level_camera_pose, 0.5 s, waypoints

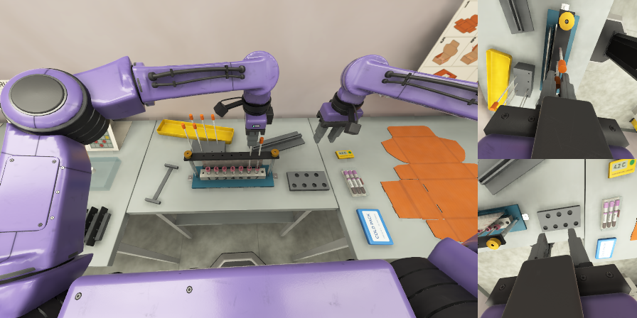R 276 427 370, 0 100 0, 100 0 5, 37. L 40 410 346, -1 100 0, 2 0 -100, 12. Base. Head -3 56. Camera 649, 0 83 56, 100 0 0
R569607343500600500600500505037 L510602337499600500502500400012 B500500500 E500500

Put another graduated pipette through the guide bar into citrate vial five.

L510601337499600500502500400020
